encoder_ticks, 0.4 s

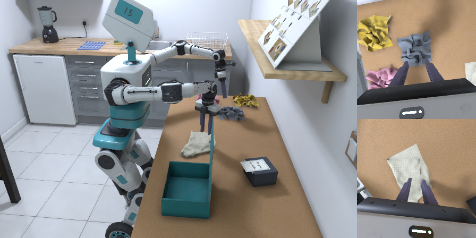R joints 104 22 -109 90 104 -78 3, 481 -87 883, -1 0 -100, 87 -49 -1, 35. L joints 106 47 -103 83 94 -80 38, 579 297 943, 20 1 -98, 3 -100 0, 56. Torso joints 311. Base. Camera 515 -1454 1673, -12 88 -47, 99 14 0
3237,2299,810,3067,3234,1164,2078,35,3253,2578,873,2994,3116,1133,2476,56,311,0,0,2048

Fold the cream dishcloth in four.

3197,2218,826,2982,3222,1163,1953,35,3253,2578,873,2993,3116,1133,2475,56,311,0,0,2048
